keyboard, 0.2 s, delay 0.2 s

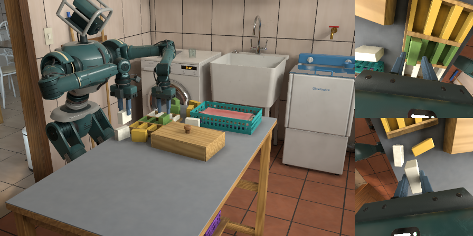R -239 541 1524, 0 100 0, 90 0 -44, 27. L -75 604 1708, 0 100 0, -90 0 45, 39. Base. Camera 693, 0 35 94, 100 1 0

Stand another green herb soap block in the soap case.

R> d6 r1 w7 x27 L> d5 r4 w19 e7
